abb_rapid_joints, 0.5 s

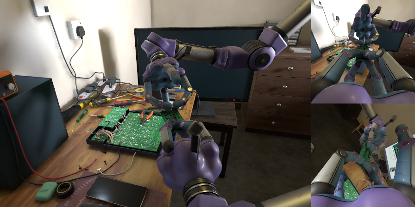R joints 35 7 67 113 -123 56, 670 -92 216, -2 89 -46, 100 -2 -6, 1, tips 0 -10 163, 121 0 174, 0 11 163, -121 0 174. L joints 43 0 33 130 -115 71, 682 -13 203, -6 -100 4, -69 7 72, 2, tips 0 10 177, 11 1 178, -1 -11 178, -11 0 177. Camera 805 399 506, -15 -87 -48, -98 18 -3
T_ROB_R: MoveAbsJ [35.0,7.4,67.4,112.9,-123.0,56.4], vmax, fine, tool0;
T_ROB_R: g_MoveTo 0.8;
T_ROB_R: Set_thumb [0.0,-9.5,163.1];
T_ROB_R: Set_index [121.3,-0.2,174.4];
T_ROB_R: Set_middle [0.0,10.9,162.9];
T_ROB_R: Set_ring [-121.2,0.1,174.3];
T_ROB_L: MoveAbsJ [43.2,-0.4,33.1,129.5,-114.8,70.9], vmax, fine, tool0;
T_ROB_L: g_MoveTo 1.6;
T_ROB_L: Set_thumb [0.0,10.3,177.1];
T_ROB_L: Set_index [10.9,0.8,177.5];
T_ROB_L: Set_middle [-0.9,-10.9,177.5];
T_ROB_L: Set_ring [-10.9,0.1,177.2];

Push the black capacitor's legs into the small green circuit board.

T_ROB_R: MoveAbsJ [35.0,7.4,67.1,112.8,-122.9,56.0], vmax, fine, tool0;
T_ROB_R: g_MoveTo 0.0;
T_ROB_R: Set_thumb [0.0,-6.2,160.2];
T_ROB_R: Set_index [121.6,-0.2,174.4];
T_ROB_R: Set_middle [-0.9,6.0,159.5];
T_ROB_R: Set_ring [-121.2,0.1,174.4];
T_ROB_L: MoveAbsJ [43.1,-0.4,33.1,129.5,-114.8,70.9], vmax, fine, tool0;
T_ROB_L: g_MoveTo 0.0;
T_ROB_L: Set_thumb [-5.0,-17.7,155.2];
T_ROB_L: Set_index [-20.0,-16.2,153.5];
T_ROB_L: Set_middle [7.1,29.1,142.5];
T_ROB_L: Set_ring [20.1,14.1,153.2];
